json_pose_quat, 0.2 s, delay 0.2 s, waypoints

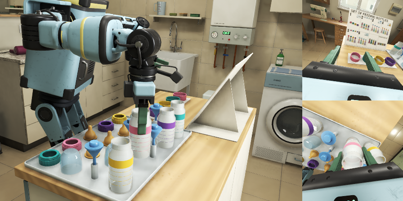R 427 -652 139, -1 -1 -100, 25 -97 1, 56. L 437 117 162, 89 -42 -18, -43 -90 -1, 74. Base. Camera 509 -1300 416, -8 95 -31, 99 10 5
{"right": {"position": [0.427, -0.652, 0.139], "rotation": [0.005, 0.992, 0.127, -0.006], "gripper": 0.056}, "left": {"position": [0.437, 0.117, 0.162], "rotation": [0.139, 0.749, -0.171, 0.625], "gripper": 0.074}, "base": [0.000, 0.000, 0.000]}

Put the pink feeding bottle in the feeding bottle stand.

{"right": {"position": [0.435, -0.608, 0.226], "rotation": [0.005, 0.992, 0.127, -0.008], "gripper": 0.046}, "left": {"position": [0.437, 0.117, 0.161], "rotation": [0.142, 0.749, -0.168, 0.625]}}
